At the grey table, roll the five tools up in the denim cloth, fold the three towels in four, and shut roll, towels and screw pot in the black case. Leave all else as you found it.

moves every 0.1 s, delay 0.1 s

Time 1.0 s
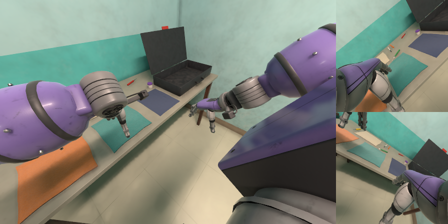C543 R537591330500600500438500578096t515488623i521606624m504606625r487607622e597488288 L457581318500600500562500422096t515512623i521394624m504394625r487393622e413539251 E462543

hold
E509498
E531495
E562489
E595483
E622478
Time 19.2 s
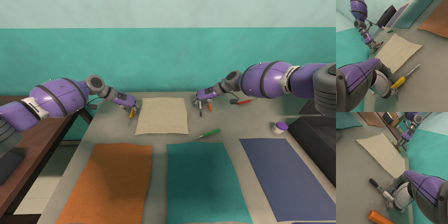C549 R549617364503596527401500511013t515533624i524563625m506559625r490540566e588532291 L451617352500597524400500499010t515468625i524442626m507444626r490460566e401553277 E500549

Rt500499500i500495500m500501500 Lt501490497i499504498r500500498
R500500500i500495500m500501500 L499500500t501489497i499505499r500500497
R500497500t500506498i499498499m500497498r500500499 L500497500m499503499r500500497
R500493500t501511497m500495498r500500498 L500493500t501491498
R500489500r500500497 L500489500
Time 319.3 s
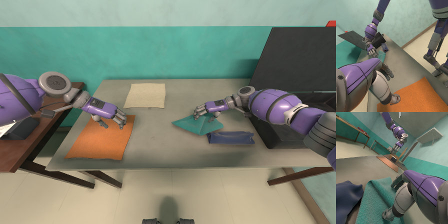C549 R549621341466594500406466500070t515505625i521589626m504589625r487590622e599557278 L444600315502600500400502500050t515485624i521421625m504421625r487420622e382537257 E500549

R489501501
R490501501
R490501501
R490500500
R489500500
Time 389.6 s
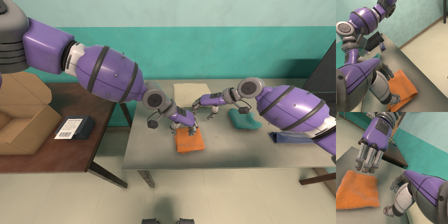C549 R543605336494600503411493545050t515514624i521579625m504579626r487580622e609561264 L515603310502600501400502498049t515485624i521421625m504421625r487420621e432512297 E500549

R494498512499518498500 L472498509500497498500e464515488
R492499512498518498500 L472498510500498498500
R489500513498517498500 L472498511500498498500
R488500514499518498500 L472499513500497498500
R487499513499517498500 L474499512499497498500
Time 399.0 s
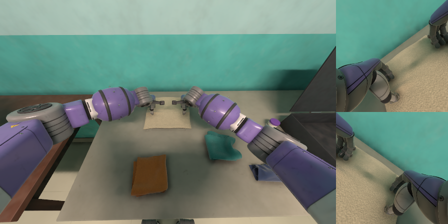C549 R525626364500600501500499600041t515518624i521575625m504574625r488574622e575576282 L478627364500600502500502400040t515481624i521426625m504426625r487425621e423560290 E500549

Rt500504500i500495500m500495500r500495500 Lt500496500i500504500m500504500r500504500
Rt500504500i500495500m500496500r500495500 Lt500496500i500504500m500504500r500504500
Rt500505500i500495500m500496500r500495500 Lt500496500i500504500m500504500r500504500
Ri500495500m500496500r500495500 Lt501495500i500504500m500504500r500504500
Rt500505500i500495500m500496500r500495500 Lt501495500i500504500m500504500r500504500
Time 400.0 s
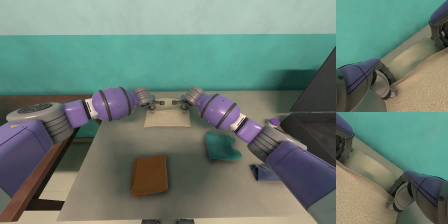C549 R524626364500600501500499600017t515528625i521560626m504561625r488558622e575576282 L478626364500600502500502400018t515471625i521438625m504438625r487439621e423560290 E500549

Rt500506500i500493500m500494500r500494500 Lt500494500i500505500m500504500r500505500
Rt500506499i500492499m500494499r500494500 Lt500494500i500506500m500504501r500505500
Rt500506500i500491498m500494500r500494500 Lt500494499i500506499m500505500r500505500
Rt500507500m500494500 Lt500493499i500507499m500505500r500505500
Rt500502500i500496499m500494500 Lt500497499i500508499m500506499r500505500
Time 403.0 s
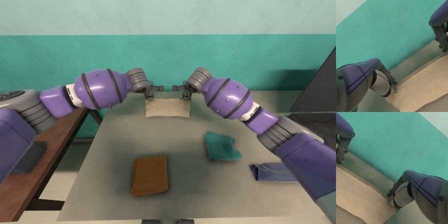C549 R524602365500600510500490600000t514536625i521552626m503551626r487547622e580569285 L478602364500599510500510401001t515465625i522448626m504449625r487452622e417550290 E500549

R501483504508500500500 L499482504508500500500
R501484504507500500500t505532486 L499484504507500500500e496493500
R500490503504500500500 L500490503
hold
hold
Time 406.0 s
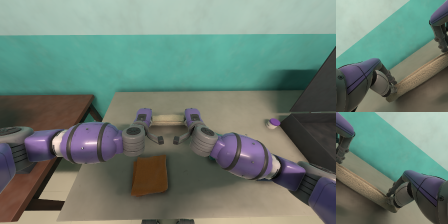C549 R525614332500591543500457591000t514537625i523552626m503551626r487547622e594583259 L478614332500591542500542409001t515464625i522447626m504449626r487452622e406565275 E500549

R501511491 L500511491
R501511492e503501496 L500511491
R501510493 L500510492
R500509493 L500510493
R500509493 L499509494
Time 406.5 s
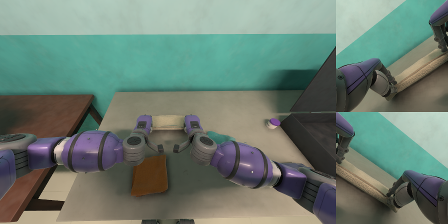C549 R525620328500590543500457590000t514537625i523552626m503551626r487547622e595585256 L478620327500591542500542409001t515464625i522447626m504449626r487452622e405569272 E500549

R500509493 L499508494
R501508494 L499507494
R501507495 L500507494
R501506495 L500507495
R500505495 L499506496e501501500
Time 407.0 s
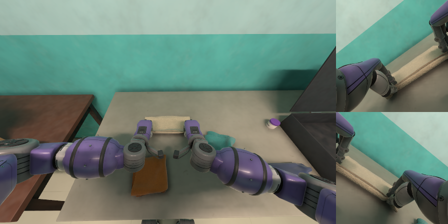C549 R525624324500591543500457591000t514537625i523552626m503551626r487547622e595586253 L478624324500591542500542409001t515464625i522447626m504449626r487452622e406571271 E500549

R500503498 Le500499501
hold
L500500500
hold
Ri495480491 Lt503469487i497521491
Rt503522491i497488495m502496496r500505500 Lt502478492i498513495m501503497r500496500
Rt501504497i498505500m501507499r500510500 Lt501495497i499498499m500493499r500489501
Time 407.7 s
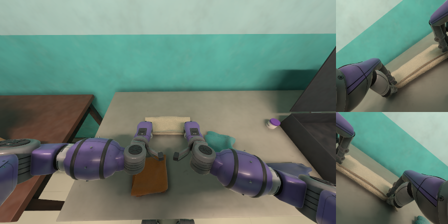C549 R525625324500591542500458591000t514537625i523551626m503551626r487547622e595587252 L478625323500591542500542409001t515464625i522447626m504448626r487452622e406571271 E500549

R501499500t501492499i499513500m501515500r499521502 L499499500t500507499i499488499m500488499r500486500
R501498500t500489500i498515500m500513499r500515500 L499498500t500509500i500486499m500487500r500484501
R500497500t500487500i498512498m500509499r500508499 L500497500t500510500i500486498m500490500r501492499
R499496500t500494501i499505499m500503500r501502498 L501496500t500505500i500493499m500496500r501495499
Rt500499500i500500499m500500501 Lt500501500i500499500
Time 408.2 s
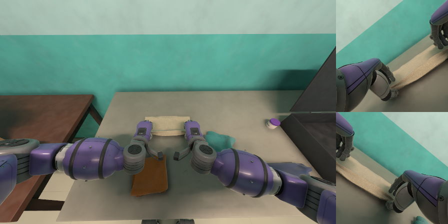C549 R525624324500591542500458591026t515527624i521568625m504567625r487566622e596586252 L478624323499591542500542409025t515473624i521433625m504433625r487434622e406571271 E500549

Ri500498500m500499500r500501500 Lr500499500
L500500500
Lt500499500
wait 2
R500495500t500494500i500507500m500507500r500506500 L500495501t500506500i500494500m500494500r500493500
R500490501t500488500i500512500m500512500r500511500 L500490502t500512500i500488500m500488500r500489500
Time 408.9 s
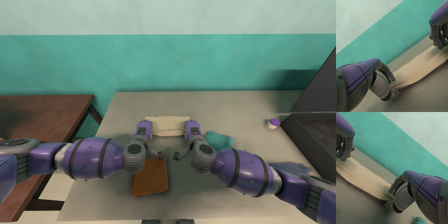C549 R525623323500591542500458591025t515527624i521566625m504566625r487567622e596586252 L478623323499591542500542409025t515473624i521433625m504433625r488433622e406571271 E500549

R500489503499499500500t500487500i500513500m500513500r500512500 L500488503500501500500t500513500i500488500m500488500r500488500
R500491504498497500500r500508500 L500491503499503500500i500492500r500492500
R500492507496492499500r500504500 L500493503496508501500
R500493511494487498500t500499500 L500493504494513502500e487479502
R500494516493484497500 L500493505493515503500e487475503
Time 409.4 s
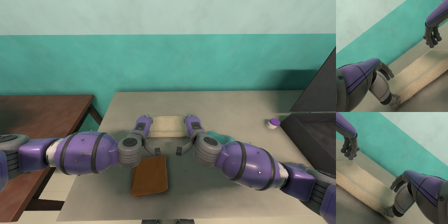C549 R525618326498592538491462592052t515513624i521580625m504580625r487580622e598583255 L478618325502592539492539408052t515487624i521420625m504420625r488419622e403567271 E500549

R500495520492484497500 L501495504492516503500
R499495522492484498500 L501496504492516502500
R499495523492484498500e505475522 L501496504492516502500
R498495523492484498500e502474523 L502495504492516503500
R498496521492484498500 L503496504492516503500
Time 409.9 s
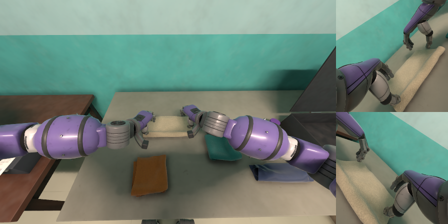C549 R524616337494597523462476589052t515513624i521580625m504581625r487581622e602571265 L479616326506597523462524411052t515487624i521420625m504420625r488419622e397555272 E500549

R498498517492485498500 L503497503492515502500
R497498514492484498500 L503498502492516502500
R496498509494483498500 L504498502494517502500
R496499504496483498500 L504499501496517502500
R495500502498483498500 L506500500497517502500e507479512
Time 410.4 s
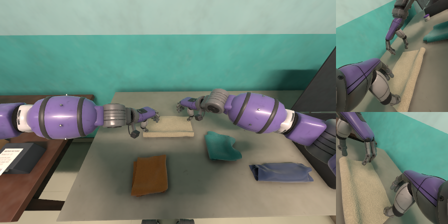C549 R522615344494599508435490576052t515513624i521580625m504581625r487581622e600560275 L481615327506599509436511424052t515487624i521420625m504420625r488419622e397544277 E500549

R492500501499483498500 L508500500498517502500e510478514
R490500501499482498500 L510500499499518502500e513477515
R488499501499482498500 L511500498499518502500
R486500501499482499500 L512500498499517502500e518477516
R484500501499482499500 L514500498499518501500e521482516
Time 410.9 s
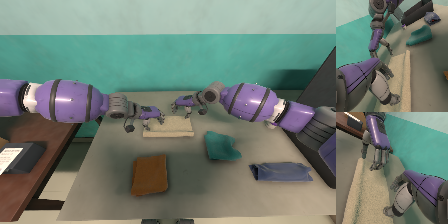C549 R517615344495600504414494551052t515513624i521580625m504581625r487581622e596556282 L486615327505600504414506449052t515487624i521420625m504420625r488419622e403533284 E500549

R483500501499482498500 L515500498499518502500e518491513
R482499501500482498500 L516499498499517502500e513504509
R481500500499483498500 L517500496499517502500e509514506
R479500501499482498500 L519500495499519501500e512516507
R479501501499482498500 L519500495499518501500e513515507
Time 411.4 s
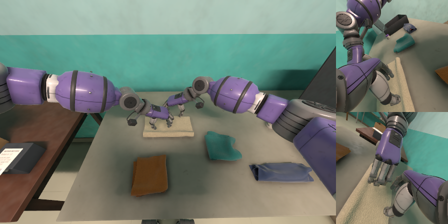C549 R507615345497600501402497519052t515513624i521580625m504581625r487581622e584556289 L495615325502600502402503480052t515487624i521420625m504420625r488419622e412531290 E500549

R480500500500483499500 L519500495499517501500e516513508
R487499500500490499500 L512500496500511501500e510508505
hold
L500500500500500500500
hold
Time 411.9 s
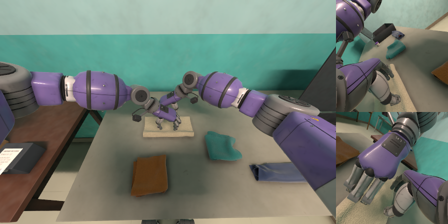C549 R501614345499600500400499500052t515513624i521580625m504581625r487581622e573556293 L501614323501600500400501500052t515487624i521420625m504420625r488419622e418536293 E500549

R500502500 L499502500
R498510500 L499509500
R495517500 L498517500
R495518500 L498518500
R496517500 L498516500
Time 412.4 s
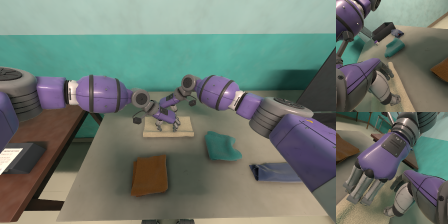C549 R499619345499600500400499500052t515513624i521580625m504581625r487581622e572558293 L500619323501600500400501500052t515487624i521420625m504420625r488419622e418538293 E500549

R498512500 L499512500
R500510500 L500510500
R500508500 L500508500
R500507500 L500507500
R500505500e499499500 L500505500
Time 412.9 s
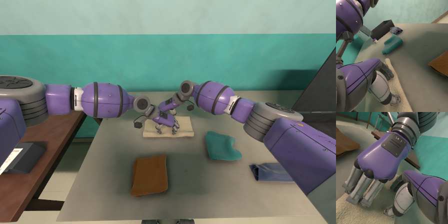C549 R499625345499600500400499500052t515513624i521580625m504581625r487581622e569562293 L500625323501600500400501499052t515487624i521420625m504420625r488419622e419543293 E500549

R500504500 L500504500
hold
Lm500499501
Lt500499500
Ri500500501
Rt501503500i500497500m500498500r500497500 Lt500496500i500503500m500502500r500503500
Rt500506500i500495500m500495500r500495500 L500503500t500494500i500505500m500505500r500505500
R500503500i500495500r500495500 Lr500505500
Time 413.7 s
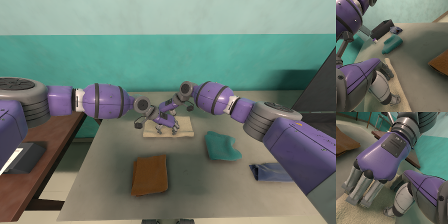C549 R499626345499600500400499500052t515513624i521580625m504580625r487580622e568562293 L500626323501600500400501500052t515487624i521420625m504420625r488420622e419544293 E500549

Ri500495500m500495500r500495500 Lt500495500i500505500m500505500r500505500
Rt500504500i500495500m500496500r500495500 Lt500496500i500505500m500505500r500505500
Rt500504500i500495500m500496500r500495500 Lt500496500i500505500m500505500r500505500
Rt500504500i500495500m500496500r500495500 Lt500496500i500505500m500505500r500505500
R501503500t500505500i500495500m500496500r500495500 Lt500496500i500505500m500505500r500505500
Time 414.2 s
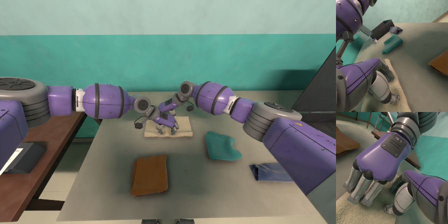C549 R498626345499600500400499500040t515518624i521573625m504573625r487572622e568562293 L500626323501600500400501499040t515482624i521427625m504428625r488428622e419544293 E500549

Ri500495500m500496500r500495500 Lt500495500i500505500m500505500r500505500
Rt500505500i500495500m500496500r500495500 Li500505500m500505500r500505500
Rt500505500i500495500m500496500r500495500 Lt501495500i500505500m500505500r500505500
Rt500505500i500494500m500496500r500495500 Lt501495500i500505500m500505500r500505500
Rt500505500i500494500m500496501r500495500 Lt501494500i500505500m500505500r500505500
